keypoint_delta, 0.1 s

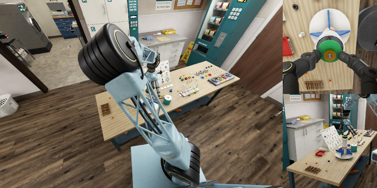R 76 586 625, -1 100 0, 32 0 -95, 35, tips 0 -30 176, 30 125 157, 0 28 178, -30 125 157. Base. Camera 876, 0 73 68, 100 0 0

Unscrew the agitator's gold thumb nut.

R499500501522501494478500502t500504500i500501500m500496500r500500500 B500500500
